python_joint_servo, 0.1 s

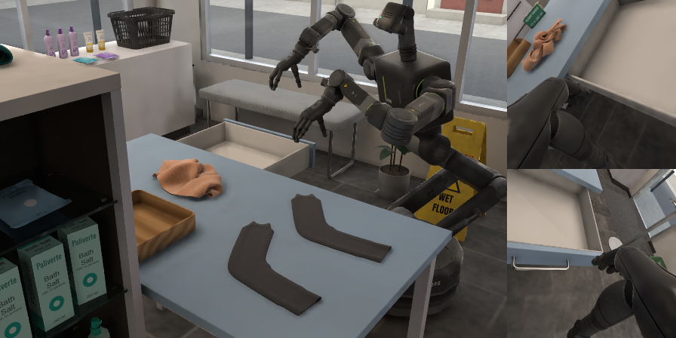R joints 7 120 19 127 90 -54 53, 461 -304 923, 0 0 -100, 100 0 0, 96, tips 15 -12 123, 21 106 124, 4 106 125, -13 107 122, -28 104 102. L joints 98 36 -73 118 55 -96 75, 522 98 852, 0 0 -100, -100 0 0, 96, tips 15 12 123, 21 -106 124, 4 -106 125, -13 -107 122, -28 -104 102. Torso joints 134. Base. Camera 1284 1795 1557, -28 -87 -41, -95 31 0
right.servo_j([0.118, 2.095, 0.326, 2.222, 1.578, -0.945, 0.933])
right.gripper.move(0.096)
right.move_thumb(0.015, -0.012, 0.123)
right.move_index(0.021, 0.106, 0.124)
right.move_middle(0.004, 0.106, 0.125)
right.move_ring(-0.013, 0.107, 0.122)
right.move_little(-0.028, 0.104, 0.102)
left.servo_j([1.707, 0.629, -1.271, 2.065, 0.962, -1.684, 1.307])
left.gripper.move(0.096)
left.move_thumb(0.015, 0.012, 0.123)
left.move_index(0.021, -0.106, 0.124)
left.move_middle(0.004, -0.106, 0.125)
left.move_ring(-0.013, -0.107, 0.122)
left.move_little(-0.028, -0.104, 0.102)
torso.move(0.134)
base.move(0.000, 0.000, 0.000)

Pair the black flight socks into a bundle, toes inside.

right.servo_j([0.115, 2.097, 0.327, 2.221, 1.579, -0.944, 0.934])
left.servo_j([1.707, 0.630, -1.271, 2.064, 0.963, -1.684, 1.306])
